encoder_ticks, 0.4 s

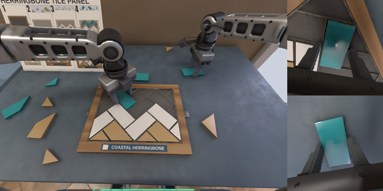R joints 93 32 -110 64 -80 75 -65, 562 -240 18, 0 0 -100, 99 10 0, 47. L joints 89 31 -98 109 86 -82 -57, 393 79 36, 1 -1 -100, 69 -72 1, 56. Torso joints 360. Base. Head 0 53. Camera 115 0 405, 61 0 -80, 0 -100 0
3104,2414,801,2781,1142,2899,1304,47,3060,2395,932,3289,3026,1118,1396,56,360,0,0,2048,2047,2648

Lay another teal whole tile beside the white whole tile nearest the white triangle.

3150,2432,807,2852,1146,2932,1397,37,3082,2429,953,3300,3054,1093,1425,56,360,0,0,2048,2047,2647
